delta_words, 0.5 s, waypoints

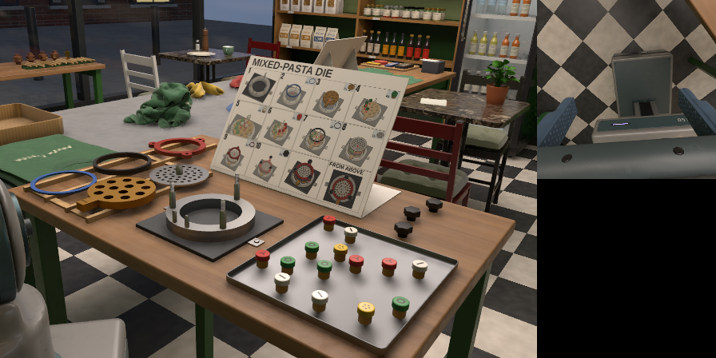R -421 147 657, 0 100 0, 97 0 22, 110. Base. Camera 437, 1 36 93, 100 -3 0

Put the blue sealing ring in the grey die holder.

R right 0 tipaway 0 B630503530
